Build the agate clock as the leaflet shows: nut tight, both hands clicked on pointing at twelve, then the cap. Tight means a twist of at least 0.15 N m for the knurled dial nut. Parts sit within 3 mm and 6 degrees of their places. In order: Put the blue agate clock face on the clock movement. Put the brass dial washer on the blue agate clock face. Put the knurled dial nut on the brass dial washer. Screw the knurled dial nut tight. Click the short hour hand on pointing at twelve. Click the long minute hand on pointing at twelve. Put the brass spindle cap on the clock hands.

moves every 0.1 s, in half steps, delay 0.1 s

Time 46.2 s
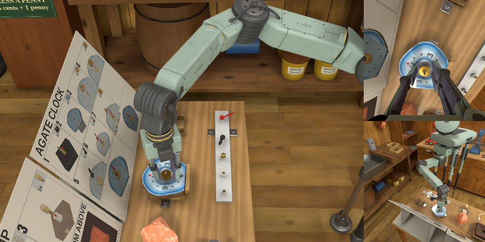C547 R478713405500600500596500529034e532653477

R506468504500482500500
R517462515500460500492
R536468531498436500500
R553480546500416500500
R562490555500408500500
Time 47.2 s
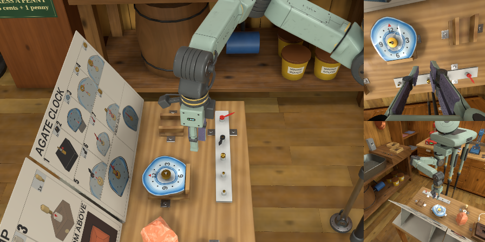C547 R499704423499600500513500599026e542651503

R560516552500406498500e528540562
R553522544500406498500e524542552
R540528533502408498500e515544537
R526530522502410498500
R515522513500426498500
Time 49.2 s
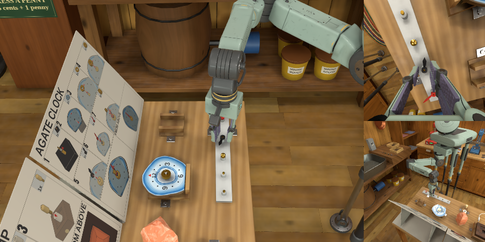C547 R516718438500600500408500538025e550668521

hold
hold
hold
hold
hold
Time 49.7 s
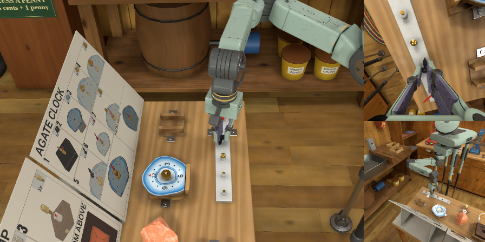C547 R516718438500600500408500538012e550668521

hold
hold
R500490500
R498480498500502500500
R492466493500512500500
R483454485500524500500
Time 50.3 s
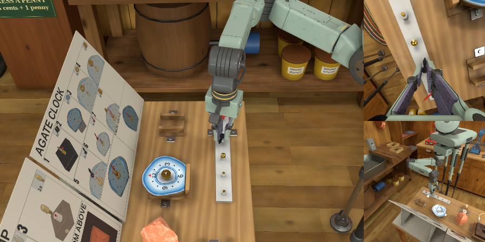C547 R516716438500600500408500539011e550667521

R466450469500538498500
R449452456500550500500
R434466443500554500500
R422480434500556502500
R419494430500556502500
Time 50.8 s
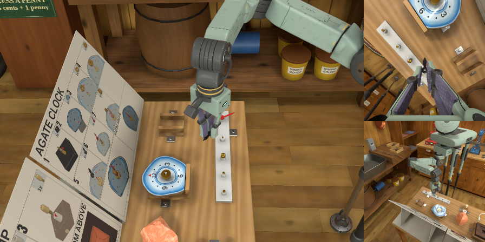C547 R505704429501600500428500569011e543658509

R419500430500554502500
R424502434500554502500
R432504441500554504500
R443508452500556504500
R458510465500554502500
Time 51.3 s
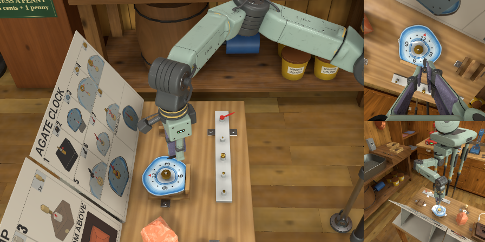C547 R485703410501600500472500596011e534655485

R472510476500544502500
R483508487500532502500
R492504495500518502500
hold
hold
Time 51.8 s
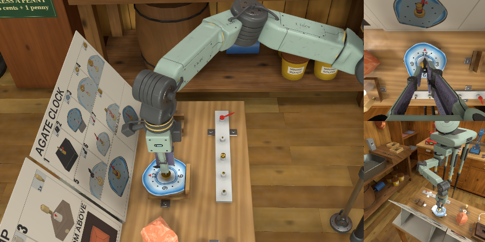C547 R478705405500600500507500600011e532655477

R500510500500498500500
R498518500e496516502
R498522500
R500518500
R500514500
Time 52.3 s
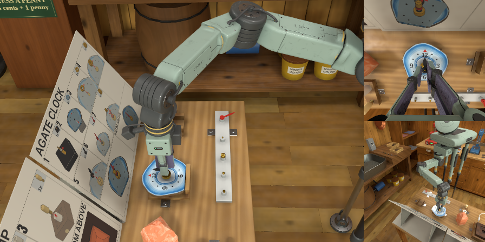C547 R478708405500600500506500600011e531657477

R500510500
R500510500
R500510500
hold
hold
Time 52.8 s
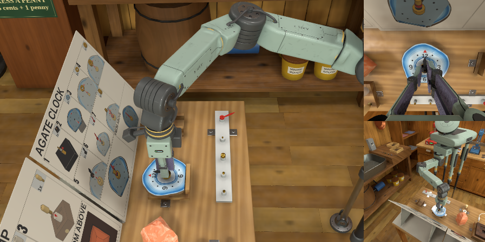C547 R478710405499600500506500600011e531658477

R500512500
R500514500
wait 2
R500506500
R500500500
R502496500
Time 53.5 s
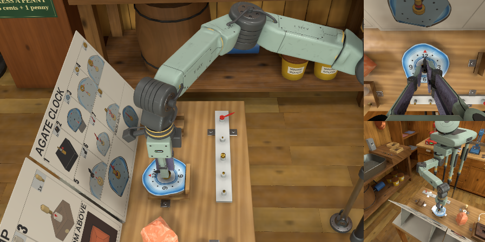C547 R478710405500600500506500600011e531658477

R502496500500498500500
hold
hold
R500504500
R500508500
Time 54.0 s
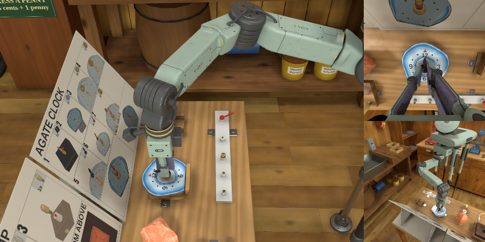C547 R478709405500600500505500600011e531658477

R500508500
R500508500
hold
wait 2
R500508500
R500512500
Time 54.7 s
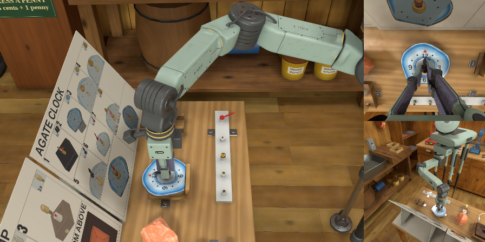C547 R478711405500600500505500600011e531659478

R500516500
R500518500
R500520500
R500516500
R500506500
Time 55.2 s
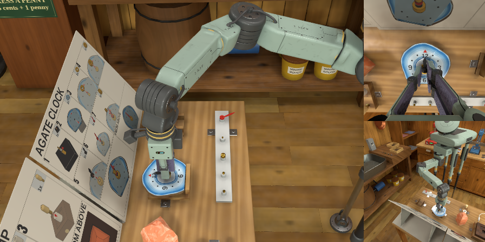C547 R478711405499600500505500600011e531659478

R500496500
R500494500
hold
hold
hold
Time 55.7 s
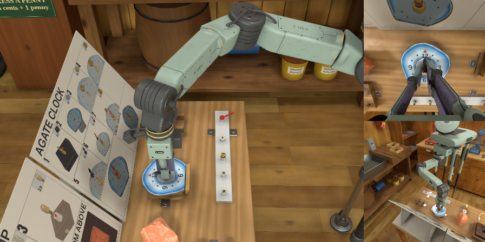C547 R478711405500600500505500600011e531659478

R500500500
R500502500500500500515
hold
hold
hold
hold
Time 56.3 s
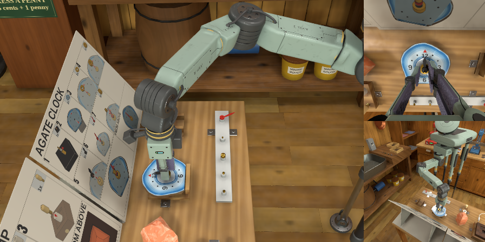C547 R478711405500600500505500600023e531659478

hold
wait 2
R502488500
R506474506
R520468526500496500500
R537476549500490500500
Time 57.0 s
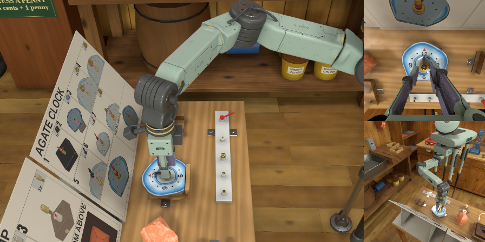C547 R479707406500600500505500600027e531657478

R553482572500482500500
R564490587500478498500
R573494597500476498500
R577498602500476498500e554506610
R577502600500476498500e559512602
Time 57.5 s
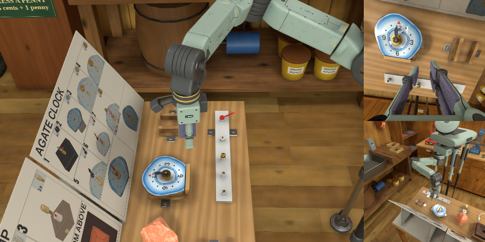C547 R495704427499600500487500599027e540654501

R575506598500476498500e565514597
R568512591500476498500e566518585
R562518583502476496500e565522577
R548528564502476496500e548530556
R535532545500476498500e537530541
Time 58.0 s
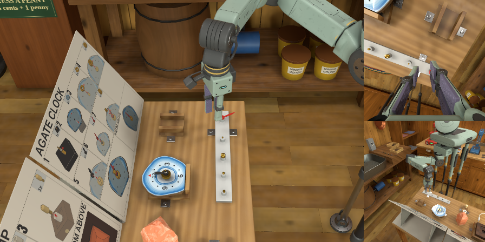C547 R513707451499600500466500594027e557658527

R520528528500480498500
R511518515500486498500
hold
R502502502
hold
